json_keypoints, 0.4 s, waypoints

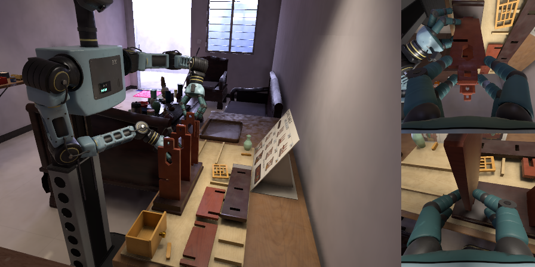R 370 130 91, 79 25 -56, 25 -96 -7, 12, tips 19 -13 132, 19 15 131, -19 38 131, -19 -38 131. L 411 151 289, 0 -43 -90, 100 0 0, 50, tips 19 33 131, 19 -33 131, -19 -24 131, -19 23 131. Base. Camera 684 -833 628, -21 90 -39, 97 24 3
{"right": {"points": [274.5, 100.7, 158.0, 365.5, 145.8, 92.1, 373.7, 114.8, 90.0], "thumb": [18.6, -13.4, 131.6], "index": [18.6, 14.8, 131.1], "middle": [-18.6, 37.7, 131.0], "ring": [-18.6, -37.6, 131.2]}, "left": {"points": [411.1, 202.7, 397.2, 446.3, 151.0, 289.0, 376.1, 151.2, 288.8], "thumb": [18.6, 33.1, 131.3], "index": [18.6, -33.3, 131.1], "middle": [-18.6, -24.4, 130.7], "ring": [-18.6, 22.6, 130.9]}, "base": [0.0, 0.0, 0.000]}

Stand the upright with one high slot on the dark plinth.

{"right": {"points": [274.8, 100.0, 146.5, 365.8, 144.8, 80.5, 373.8, 114.6, 78.4], "thumb": [18.6, -13.5, 131.5], "index": [18.6, 14.1, 130.9], "middle": [-18.6, 38.1, 131.0], "ring": [-18.6, -38.0, 131.2]}, "left": {"points": [410.2, 202.6, 385.6, 445.1, 150.7, 277.4, 375.5, 150.8, 277.3], "thumb": [18.6, 33.4, 131.3], "index": [18.6, -33.7, 131.1], "middle": [-18.6, -8.6, 125.9], "ring": [-18.6, 6.7, 125.9]}}
